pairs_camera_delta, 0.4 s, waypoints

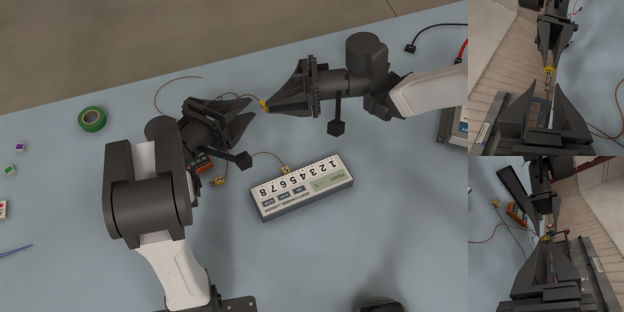R 73 -94 836, -98 8 21, -21 -62 -75, 15. L 28 -90 843, 63 -67 40, 20 63 75, 36. Camera 1670, -8 -49 -87

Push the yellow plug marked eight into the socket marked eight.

R: rotation rx=+0.0 ry=+0.0 rz=+0.1 grip=-10 | L: position x=+2 y=-1 z=+1 rotation rx=+0.0 ry=+0.0 rz=-0.1 grip=-1
